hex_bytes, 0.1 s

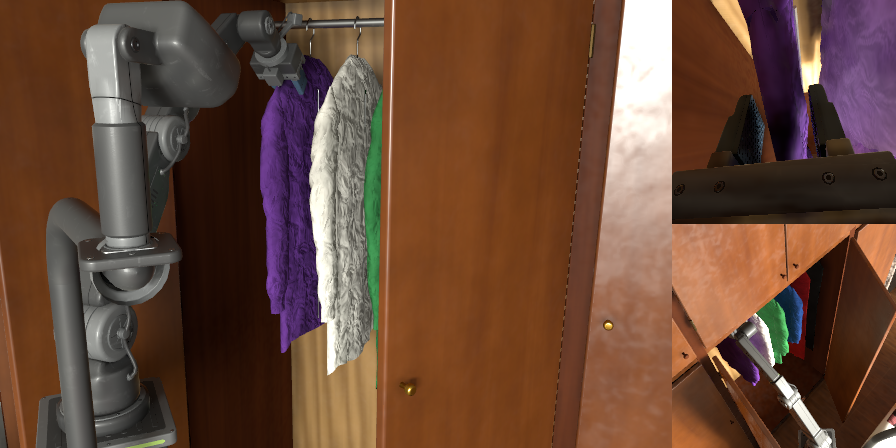R -99 19 1377, 29 61 74, 93 0 -37, 41. Camera 1417, 0 24 97, 100 0 0

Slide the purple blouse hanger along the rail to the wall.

8017A680181D8047E1AAE
